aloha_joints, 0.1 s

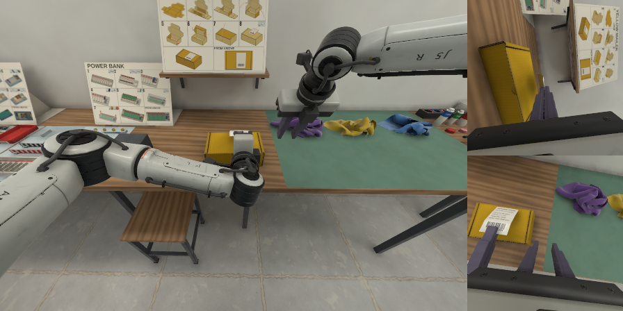R joints 125 34 -120 99 -84 65 60, 568 -172 161, 41 0 -91, 1 -100 0, 35. L joints 83 8 -103 103 3 -95 13, 592 -22 138, 98 1 -21, 21 0 98, 0. Torso joints 298. Base. Head 0 43. Camera 153 0 453, 73 0 -68, 0 -100 0
[1.445, 0.147, -1.803, 1.806, 0.054, -1.654, 0.233, 0.00, 2.190, 0.594, -2.103, 1.720, -1.457, 1.133, 1.050, 0.27, 0.298, 0.000, 0.000, 0.000, 0.000, 0.750]

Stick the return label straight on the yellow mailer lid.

[1.428, 0.128, -1.808, 1.767, 0.044, -1.653, 0.241, 0.00, 2.135, 0.475, -2.072, 1.585, -1.436, 1.136, 1.042, 0.25, 0.298, 0.000, 0.000, 0.000, -0.001, 0.750]
